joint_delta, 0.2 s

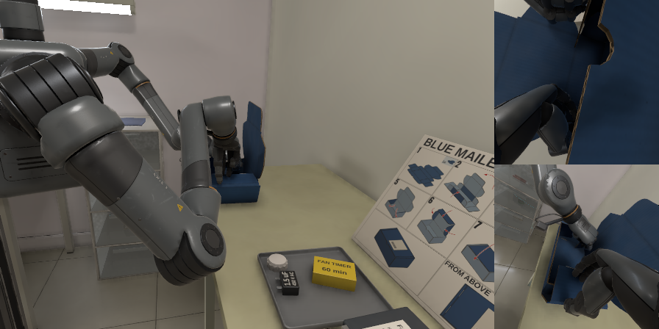R joints 27 26 -41 128 33 -89 20, 463 11 95, -3 -2 -100, 69 73 -3, 44, tips 17 16 123, 26 77 125, 6 77 125, -13 40 68. L joints 84 71 -124 108 -36 -34 102, 604 174 38, 62 18 -77, -58 76 -29, 0, tips 10 -36 107, 24 -47 107, 6 -45 64, -14 -43 57. Torso joints 622. Base. Camera 74 -711 407, 52 79 -32, 84 -53 4

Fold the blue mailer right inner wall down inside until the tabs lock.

R477538555499588564385501t500500500i500500500m500499500r500500499 L496493500491500502501500t510481490i499518483m500500500r500500500 B500500500
